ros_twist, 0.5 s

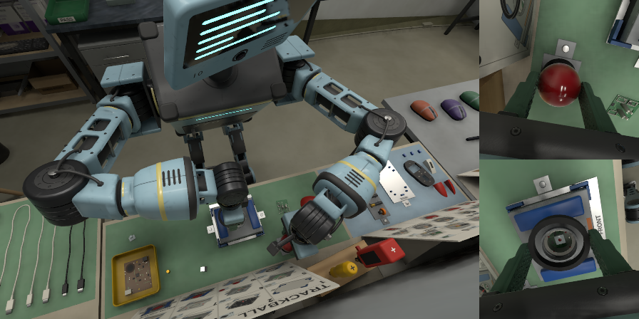R 435 -55 82, 0 -1 -100, -100 7 0, 71. L 552 93 41, -1 -1 -100, -100 1 1, 51. Base. Camera 639 -105 727, -50 17 -85, 29 96 3

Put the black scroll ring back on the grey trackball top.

right_twist: {linear: {x: 0.008, y: 0.036, z: 0.000}, angular: {x: 0.01, y: 0.01, z: 0.09}}
right_gripper: {position: 0.059}
left_twist: {linear: {x: 0.000, y: 0.000, z: 0.000}, angular: {x: 0.00, y: 0.00, z: 0.00}}
left_gripper: {position: 0.039}
cmd_vel: {linear: {x: 0.000, y: 0.000}, angular: {z: 0.000}}
